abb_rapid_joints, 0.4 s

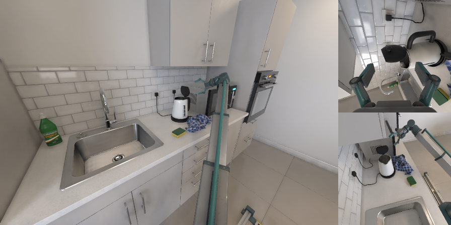R joints 59 117 250 260 63 -89 29, 696 -677 314, 88 27 -39, -37 -14 -92, 96. Torso joints 377. Base. Camera 29 115 494, 75 -55 -38, -59 -81 0
MoveAbsJ [58.8,117.4,250.2,260.3,63.1,-88.8,29.2], vmax, fine, tool0;
g_MoveTo 95.5;
Set_torso [377.4];
Set_base [0.0,0.0,0.0];

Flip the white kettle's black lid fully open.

MoveAbsJ [60.0,117.6,246.7,256.7,63.7,-89.9,29.0], vmax, fine, tool0;
Set_base [0.0,0.2,0.0];
